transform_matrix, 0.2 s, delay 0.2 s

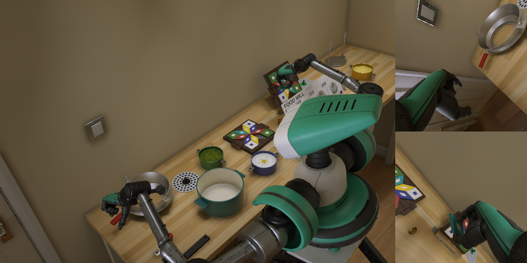R 539 -617 217, 13 -24 -96, 99 4 13, 18, tips 16 24 124, 16 68 125, 7 45 63, -10 42 56, -22 42 51. L 537 469 246, 12 44 -89, -97 25 0, 36, tips 15 -12 124, 15 -81 126, 6 -44 74, -10 -40 66, -21 -39 60. Base. Camera -336 851 1245, 58 -55 -60, -74 -66 -12
right matrix: -0.013 0.991 0.133 0.539 0.970 0.045 -0.238 -0.617 -0.242 0.126 -0.962 0.217; gripper: 0.018; thumb: 0.016 0.024 0.124; index: 0.016 0.068 0.125; middle: 0.007 0.045 0.063; ring: -0.010 0.042 0.056; little: -0.022 0.042 0.051
left matrix: -0.225 -0.967 0.118 0.537 -0.863 0.254 0.437 0.469 -0.452 -0.003 -0.892 0.246; gripper: 0.036; thumb: 0.015 -0.012 0.124; index: 0.015 -0.081 0.126; middle: 0.006 -0.044 0.074; ring: -0.010 -0.040 0.066; little: -0.021 -0.039 0.060
base: 0.000 0.000 0.000

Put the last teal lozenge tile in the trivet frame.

right matrix: -0.013 0.991 0.132 0.540 0.971 0.044 -0.237 -0.619 -0.241 0.125 -0.963 0.216; gripper: 0.002; thumb: 0.017 0.038 0.121; index: 0.017 0.055 0.122; middle: 0.007 0.045 0.062; ring: -0.011 0.042 0.057
left matrix: -0.226 -0.967 0.117 0.538 -0.862 0.254 0.438 0.468 -0.454 -0.002 -0.891 0.247; thumb: 0.015 -0.011 0.124; little: -0.021 -0.039 0.059
base: 0.029 0.094 -0.046
